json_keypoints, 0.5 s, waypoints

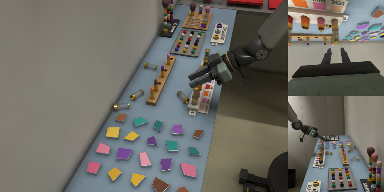R 605 238 117, 81 22 -55, -26 97 0, 30. Base. Camera 501 1000 689, 26 -72 -64, -95 -32 -3
{"arm": {"points": [508.1, 211.9, 182.5, 611.6, 213.8, 116.8, 598.5, 262.3, 116.7]}, "base": [0.0, 0.0, 0.000]}

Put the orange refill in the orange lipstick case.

{"arm": {"points": [651.3, 229.0, 205.3, 724.9, 225.5, 107.9, 713.1, 269.2, 107.9]}, "base": [0.1, 0.0, 0.000]}
